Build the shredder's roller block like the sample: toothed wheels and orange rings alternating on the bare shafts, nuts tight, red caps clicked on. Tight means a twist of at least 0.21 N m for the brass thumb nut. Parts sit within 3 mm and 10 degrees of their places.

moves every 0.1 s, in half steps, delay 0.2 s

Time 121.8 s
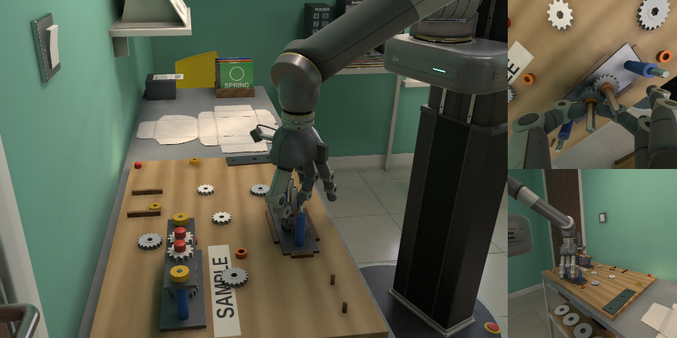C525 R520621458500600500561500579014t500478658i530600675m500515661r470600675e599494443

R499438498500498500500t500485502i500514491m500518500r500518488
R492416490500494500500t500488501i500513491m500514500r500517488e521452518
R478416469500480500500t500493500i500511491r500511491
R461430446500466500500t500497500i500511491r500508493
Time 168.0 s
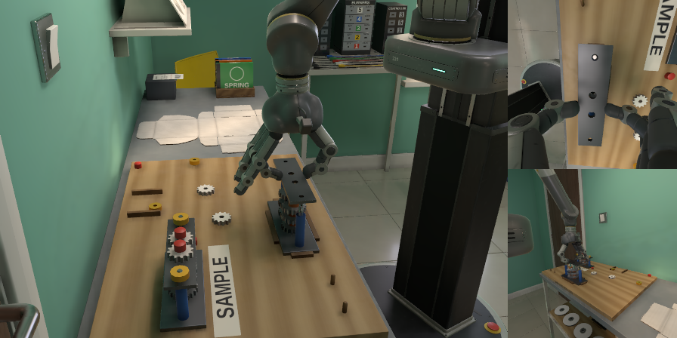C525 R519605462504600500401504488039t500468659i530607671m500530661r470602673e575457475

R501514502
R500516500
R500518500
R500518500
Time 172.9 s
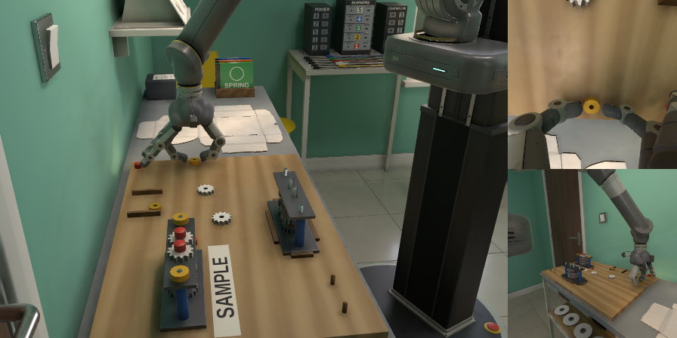C525 R461631538500600500401501487030t500472658i530625657m500526659r470624657e522488513

Rt500503501i500503497m500497502r500503498
hold
Rt500504501m500497502
Rt500504500m500496500
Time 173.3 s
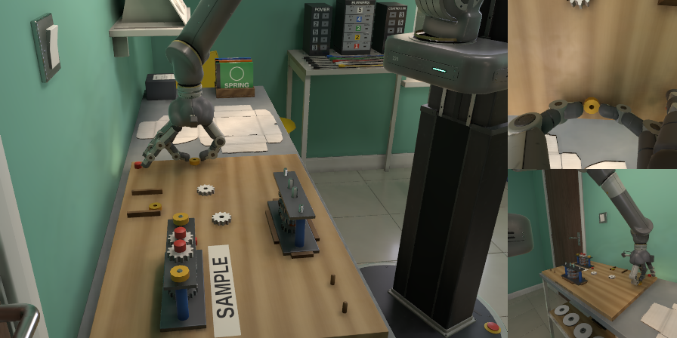C525 R461631538500600500401500487022t500475658i530623658m500520659r470624657e522488513

Rt500499500m500498500
Rt500502498i500498502m500495497r500499501
R500502500t500505497i500494505m500491495r500495504
Rt500507496i500493506m500488494r500492507
R500498500i500492506r500493506
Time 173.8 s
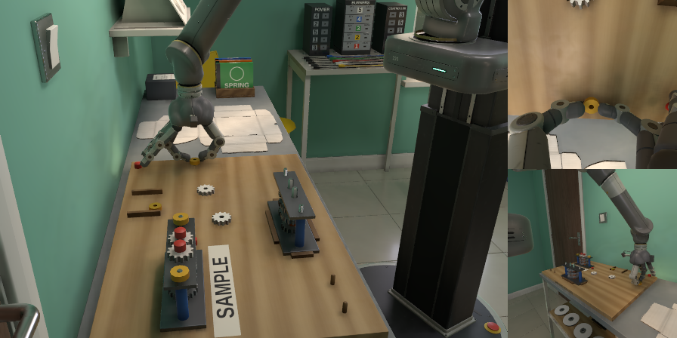C525 R461631538500600500401500487019t500476658i530624657m500519661r470625657e522488513

R500494500t500508496i500492506r500492506
R502478499i500492506r500492506
R504460495500498500500i500492505r500492506
R516446475500488500500i500492505r500492505
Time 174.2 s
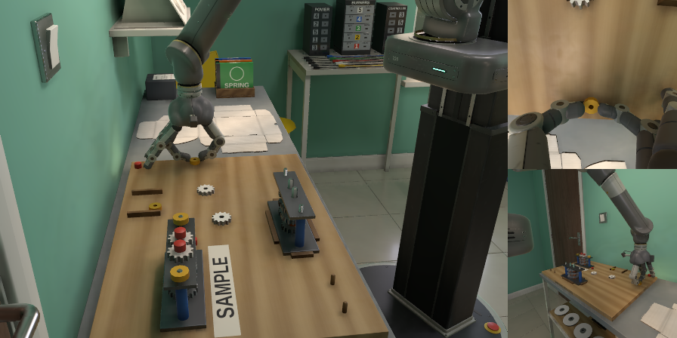C525 R461630538500600500401501487019t500476658i530615664m500519660r470617664e522488513

R532442450500478500500i500492505
R544446430500468500500i500492505r500497502e547440465
R551456419500462500500i500492504r500495503
R554466415499460498500i500493504
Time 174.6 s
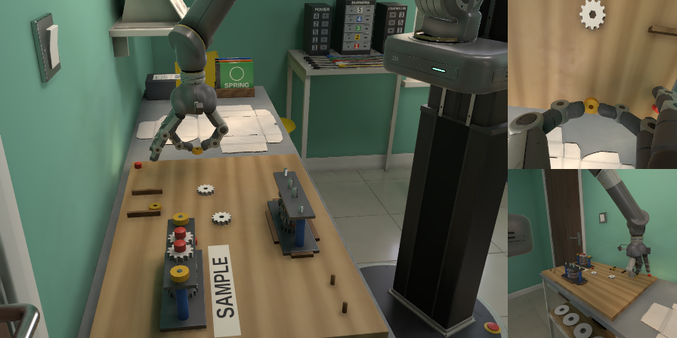C525 R465620533500600500402500478019t500476658i530606670m500518660r470606671e528478510

R554470415501460497500i500494503r500498501
R555474414501460497500r500499501
R556478412500460500500
R555480414500460500500
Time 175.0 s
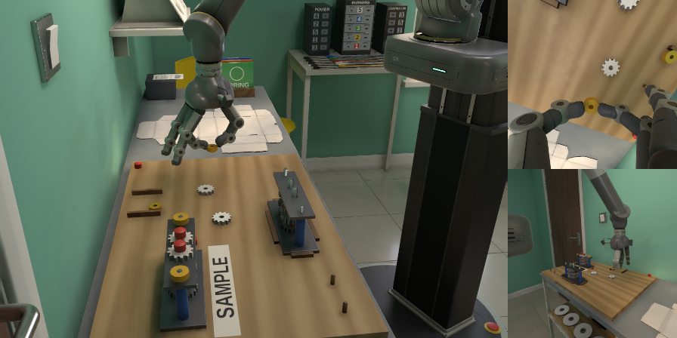C525 R476611514500600500413500450019t500476658i530597675m500518660r470602673e539466503

R555482414499460498500m500488494r500503498
R556484412499460498500e543480470
R556486412502458499500
R556486412502458499500i500499500r500500499
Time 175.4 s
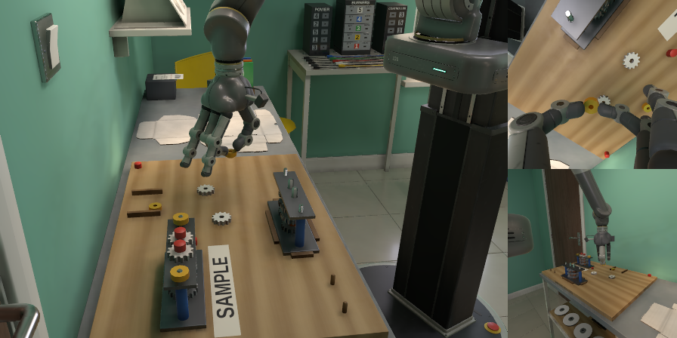C525 R489607495500600500433500426019t500476658i530595676m500518660r470603674e549459498

R556488412499460498500
R555490413499460498500r500497502
R556492412500458500500r500494503
R558494411500458500500
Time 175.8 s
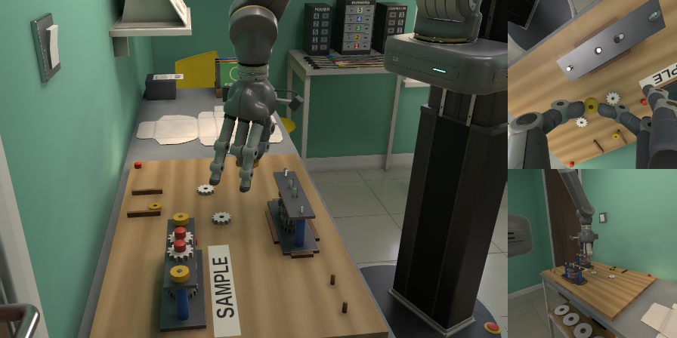C525 R501604475500600500460500409019t500476658i530594676m500518660r470604672e558455491

R557496413499460498500r500498501
R554500415499460498500r500497501
R549504423500464500500e525508468
R537510443498474501500
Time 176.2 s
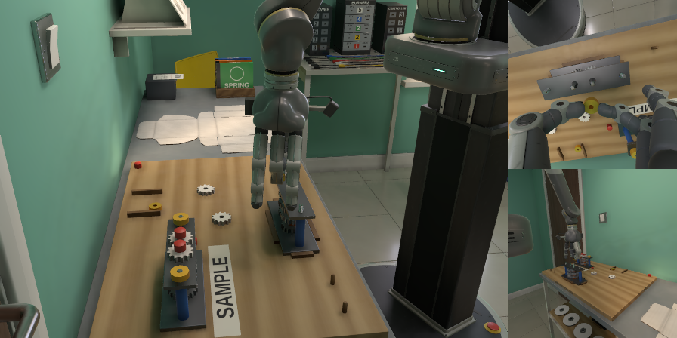C525 R514603456500600501491501400019t500476658i530594676m500518660r470599675e565454486

R524514464497484499500r500498501
R508508486
hold
hold
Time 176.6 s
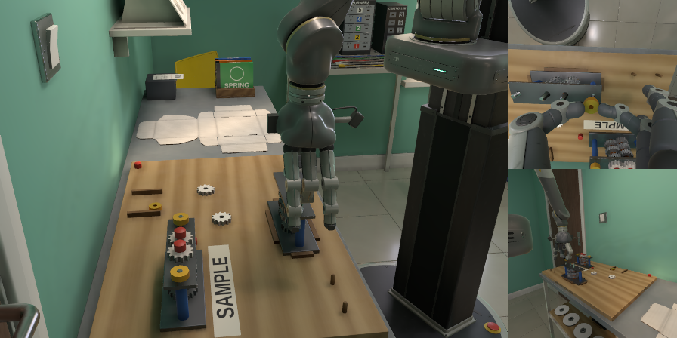C525 R522605442500600500512500401019t500476658i530594676m500518660r470596676e568456480

R500500500500500500500
hold
R498504501
R499508503
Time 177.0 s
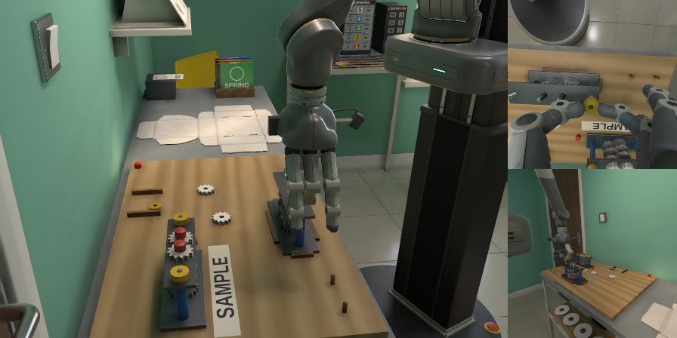C525 R522605442500600500513500401019t500476658i530594676m500518660r470595676e568457480

R501512502
R501514502
R500514500
R500514500
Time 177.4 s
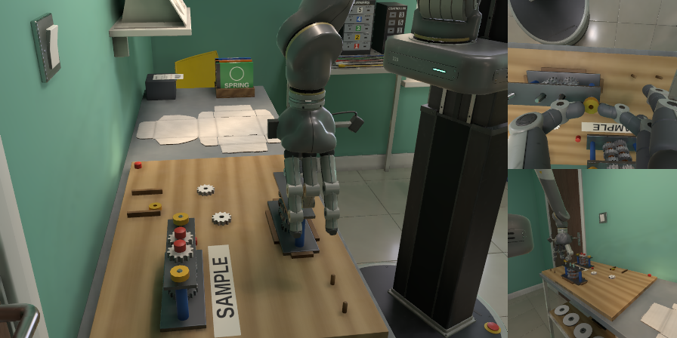C525 R522607442500600500513500401019t500476658i530594676m500518660r470595676e567458479

R498510501
R499506503
R497502504501524502500
R497502504500568500500
